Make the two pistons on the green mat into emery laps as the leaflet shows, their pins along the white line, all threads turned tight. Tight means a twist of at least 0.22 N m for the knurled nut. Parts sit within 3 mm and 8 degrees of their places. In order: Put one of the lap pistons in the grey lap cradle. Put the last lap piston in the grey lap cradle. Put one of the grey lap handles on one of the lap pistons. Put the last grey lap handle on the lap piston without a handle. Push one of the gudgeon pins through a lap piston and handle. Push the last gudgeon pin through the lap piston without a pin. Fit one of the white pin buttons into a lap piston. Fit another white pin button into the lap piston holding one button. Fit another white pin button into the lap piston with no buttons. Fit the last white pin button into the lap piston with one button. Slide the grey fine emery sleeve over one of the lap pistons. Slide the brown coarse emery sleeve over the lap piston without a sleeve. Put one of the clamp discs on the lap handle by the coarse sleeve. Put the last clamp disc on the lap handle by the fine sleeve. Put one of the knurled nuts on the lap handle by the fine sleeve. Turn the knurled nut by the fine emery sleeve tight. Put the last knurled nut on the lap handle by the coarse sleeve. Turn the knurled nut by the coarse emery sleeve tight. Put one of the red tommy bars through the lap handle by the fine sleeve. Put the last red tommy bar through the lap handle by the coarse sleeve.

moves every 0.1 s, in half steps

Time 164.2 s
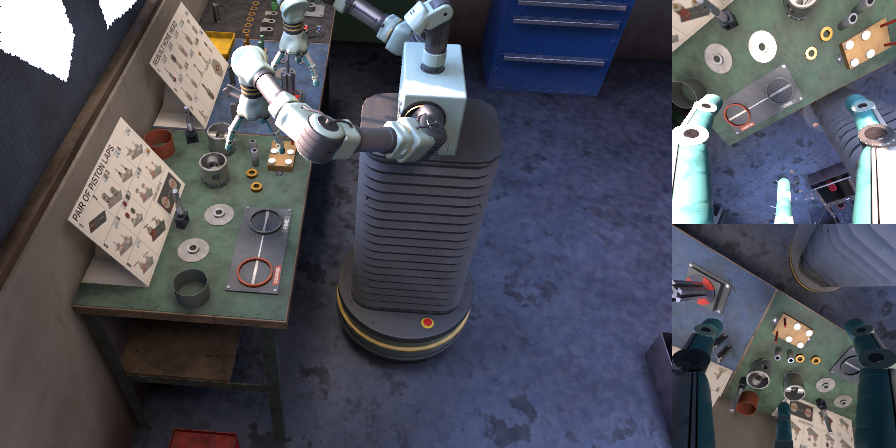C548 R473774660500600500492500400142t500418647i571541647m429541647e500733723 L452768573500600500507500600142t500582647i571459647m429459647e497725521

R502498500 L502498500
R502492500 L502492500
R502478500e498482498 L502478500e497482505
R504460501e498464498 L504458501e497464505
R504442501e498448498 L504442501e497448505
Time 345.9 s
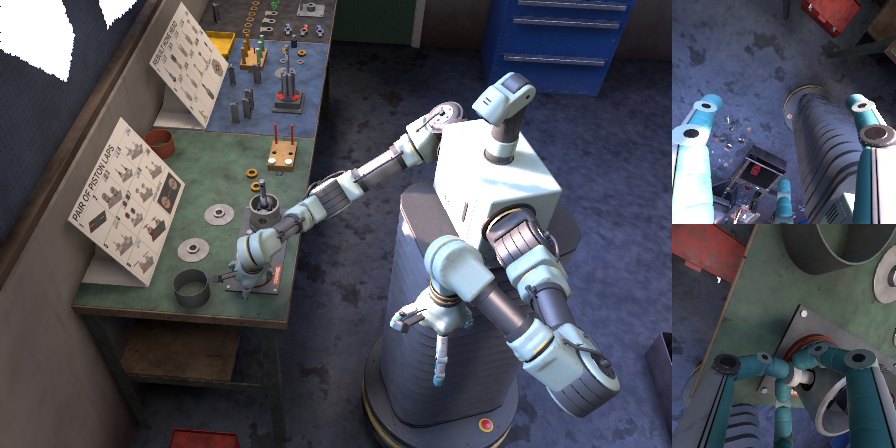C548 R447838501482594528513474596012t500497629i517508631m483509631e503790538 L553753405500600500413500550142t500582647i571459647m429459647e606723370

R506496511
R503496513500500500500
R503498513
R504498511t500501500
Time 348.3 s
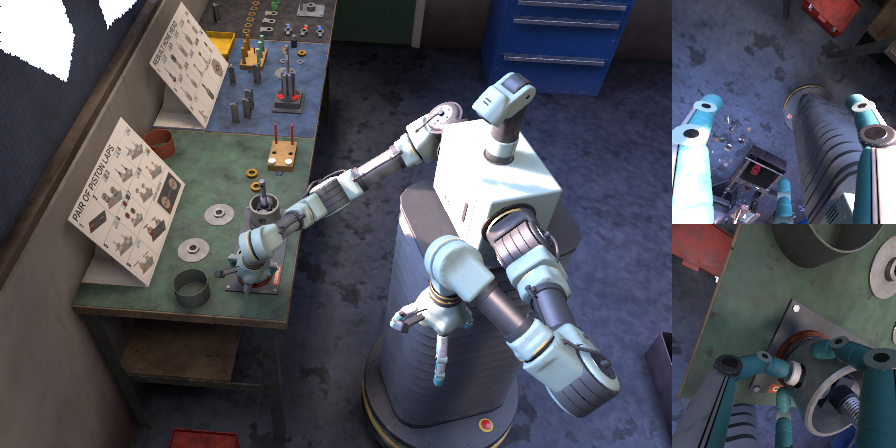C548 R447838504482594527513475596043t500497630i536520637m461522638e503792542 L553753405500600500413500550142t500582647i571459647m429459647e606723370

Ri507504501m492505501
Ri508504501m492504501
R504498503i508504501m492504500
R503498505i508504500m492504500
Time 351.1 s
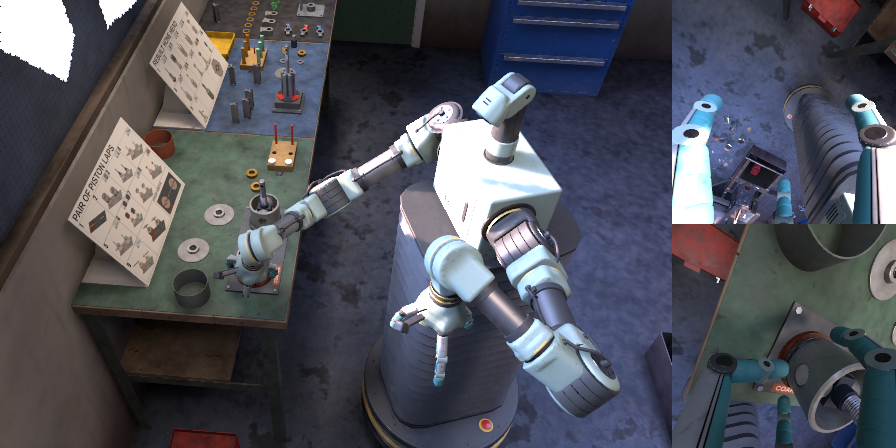C548 R447837503482594527513475596076t500497630i557533646m440534647e503791540 L553753405500600500413500550142t500582647i571459647m429459647e606723370

Ri502501501m497502500
Ri503502500m497502500
Ri503502500
Ri503502500
Ri503502500
hold
Ri502501500
R504494503t500487505i497498500m503498500
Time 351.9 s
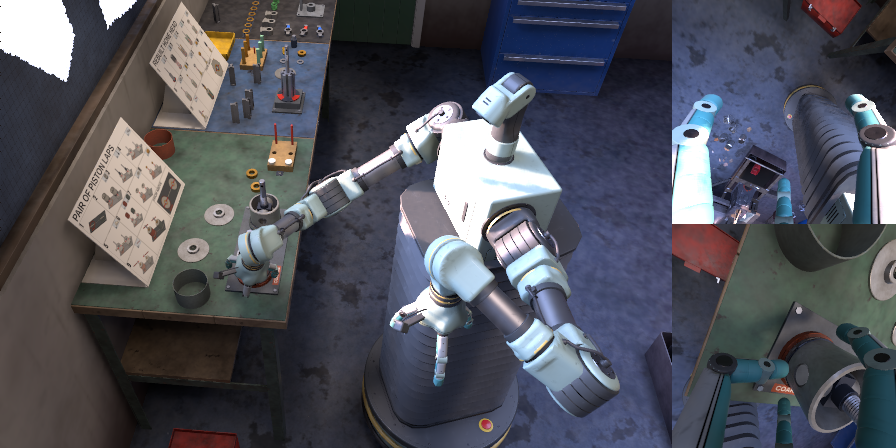C548 R447837502482594527513475596083t500497630i562536647m437537647e503791540 L553753405500600500413500550142t500582647i571459647m429459647e606723370

R502480498t500475503i490494500m510494500
R503458496498502500500i490494500m510494500
R504420499496508501500t500488499i490494500m510494500e476456505
R507384508493514503500i490494500m510494500e457426530
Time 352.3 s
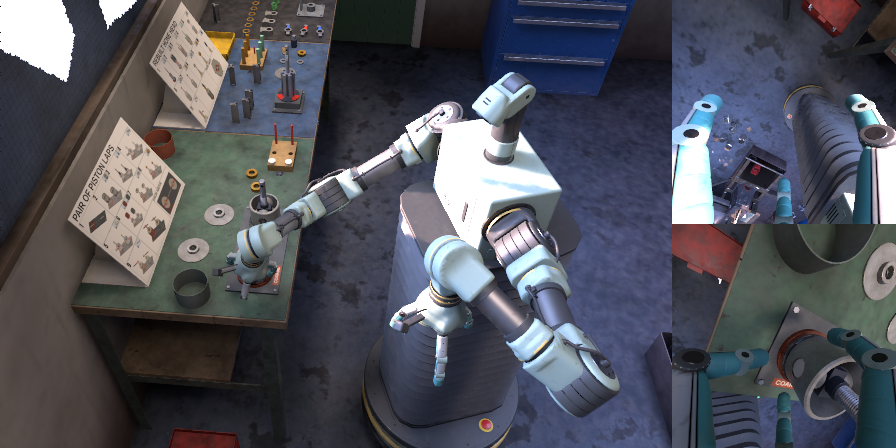C548 R447832502482595527515476596083t500473633i552530647m447530647e502788540 L553753405500600500413500550142t500582647i571459647m429459647e606723370

R514358521491522504500i490494500m510494500e436384562
R525352536489530504500t500496506i490494500m510494500e432350592
R546368565485542503500t500488509i490494496m510494497e439334624
R565398591482554500500i490494492m510494493e461350647
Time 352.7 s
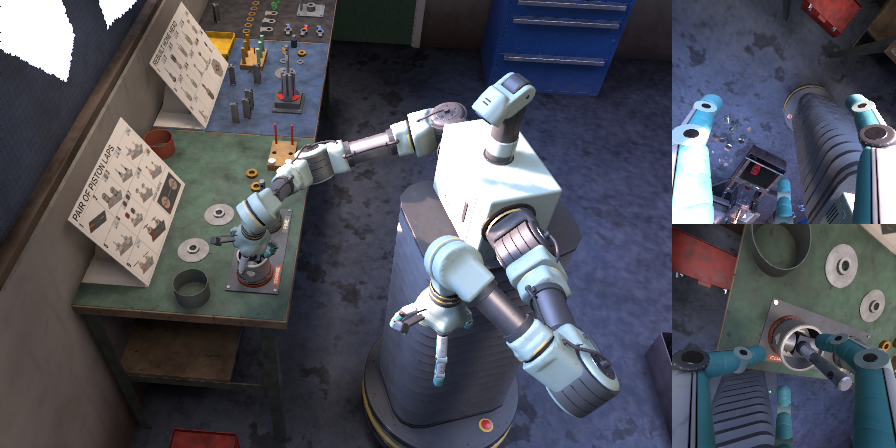C548 R450809505482596523529483594067t500467638i540523646m460523646e491767554 L553753405500600500413500550142t500582647i571459647m429459647e606724370

R582448615476564499500i489494488m510494489e486400665
R592490625474572499500i489494490m511494489e509450671
R597520631474578497500i502502503m510494493e528488671
R595534632475582495500t500502499i500500501m500500501e543510666
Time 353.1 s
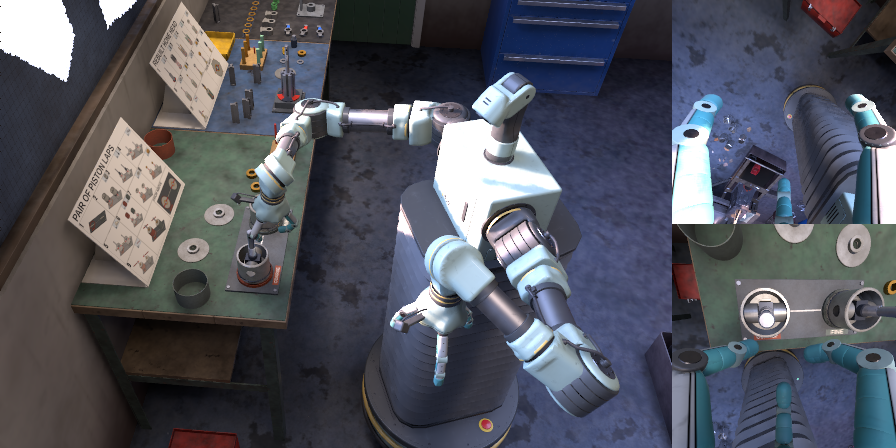C548 R464804524488598515562495578053t500460641i528516636m474515634e490754582 L553753405500600500413500550142t500582647i571459647m429459647e606724370

R591538631477580493500t500507497i495497496m502499499
R586542634479576494500t500504496i494496494m504498499
R577542639481566494500t500511493i493496497m501500498e585536650
R566544644485558495500t500510494i496498499m504498499
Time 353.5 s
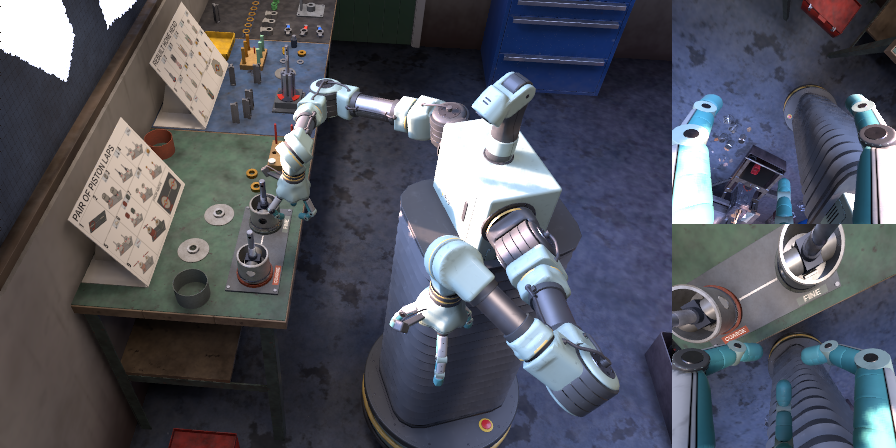C548 R476810543495600507587501549044t500466638i525514633m476514634e501758609 L553753405500600500413500550142t500582647i571459647m429459647e606724370

R549544647489546494500t500500499i496498498m505497497
R532544652491536494500t500499500i493496496m510494496
R515542652495526495500t500499499i499500500m501500500
R501542653496518497500t500505498
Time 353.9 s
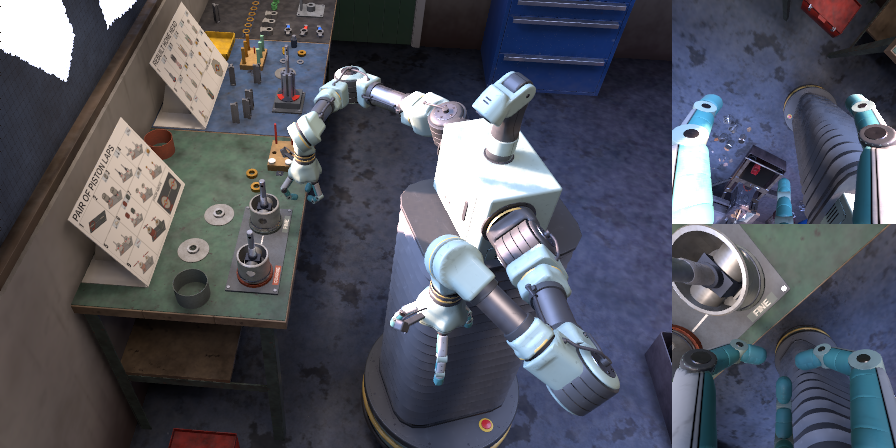C548 R484818570500600500597500523031t500471634i519511631m483510631e519761631 L553753406500600500413500550142t500582647i571459647m429459647e606724370

R485542652m496502502
R471540651
R461538649
R455538648
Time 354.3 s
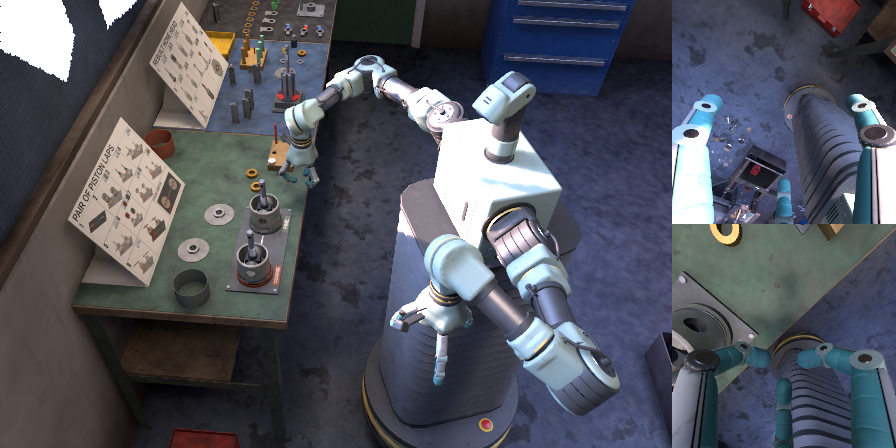C548 R480826595501600499598500519033t500475633i521512632m479512632e533759641 L553753406500600500413500550142t500582647i571459647m429459647e606724370

R453538648
R451538645
R455536638
R460532624
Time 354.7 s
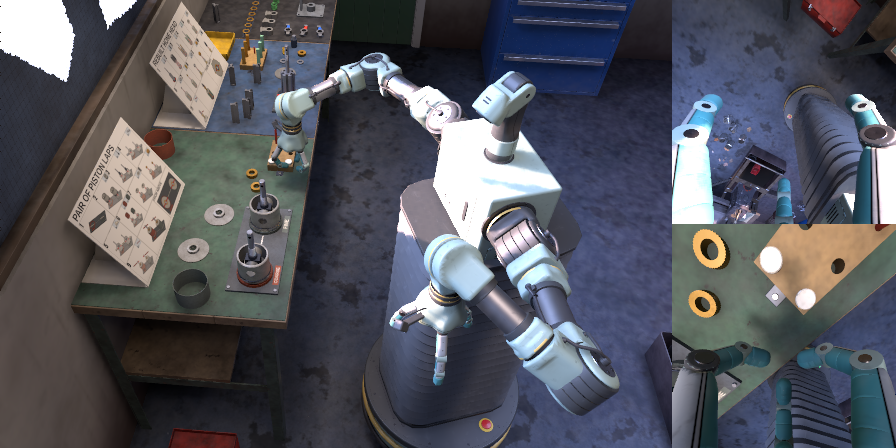C548 R472832618501600499598499519033t500475633i521512632m479512632e536759643 L553753406500600500413500550142t500582647i571459647m429459647e606724370

R470524596
R478516567
R488508536
hold
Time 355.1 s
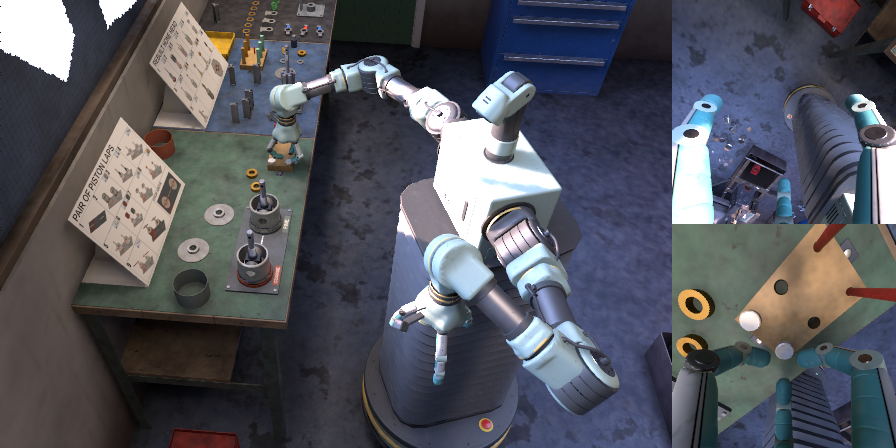C548 R467836632501600499598500519033t500475633i521512632m479512632e535761642 L552753406500600500413500550142t500582647i571459647m429459647e606724370

R501498506
hold
hold
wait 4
R501498496
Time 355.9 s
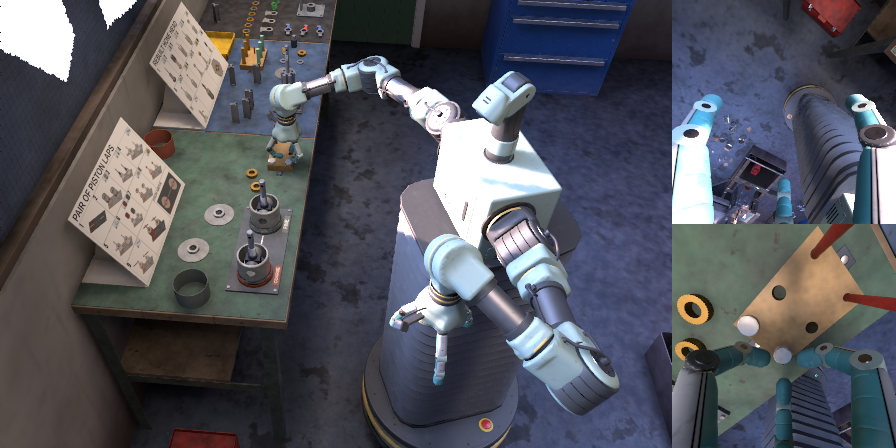C548 R467836633500600500598500519033t500475633i521512632m479512632e535761642 L552753406500600500413500550142t500582647i571459647m429459647e606724370

hold
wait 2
R502496498
hold
hold
